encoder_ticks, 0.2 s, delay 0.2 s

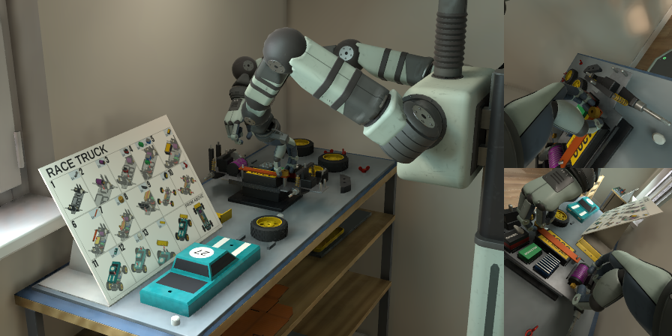R joints 105 -1 24 35 -38 -72 -39, 583 -12 143, -21 -7 -98, 4 100 -8, 15, tips 14 20 91, 14 59 91, 5 37 62, -8 34 55. L joints 132 22 32 108 1 -33 -93, 433 54 111, 1 0 -100, 17 98 0, 25, tips 12 -21 104, 20 -58 105, 5 -58 105, -9 -34 54. Torso joints 675. Base. Camera -367 1640 772, 46 -82 -35, -87 -49 -1
3248,2040,2322,2449,1618,1228,1603,15,14,20,91,14,59,91,5,37,62,-8,34,55,3545,2301,2410,3280,2058,1671,995,25,12,-21,104,20,-58,105,5,-58,105,-9,-34,54,675,0,0,2048

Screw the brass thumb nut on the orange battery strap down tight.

3248,2040,2323,2447,1618,1226,1602,15,14,19,91,14,59,91,5,37,62,-8,33,55,3610,2319,2453,3474,2204,2095,1465,23,12,-21,104,20,-57,105,6,-58,105,-9,-34,55,675,0,0,2048
